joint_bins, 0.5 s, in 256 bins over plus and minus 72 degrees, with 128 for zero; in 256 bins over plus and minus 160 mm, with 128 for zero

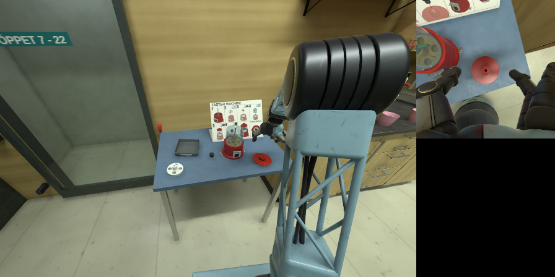R joints -2 17 -24 108 13 31 74, 725 -225 170, 40 -15 -90, -25 -97 5, 108, tips 0 -67 176, 30 124 157, 0 64 179, -30 125 157. Torso joints 315. Base. Head -6 35. Camera 28 195 703, 81 -8 -58, -10 -100 0

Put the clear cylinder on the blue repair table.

123 123 127 118 122 141 132 221 128 123 128 128 128 128 128 133 128 128 129 127 128 128 128 128 128 128
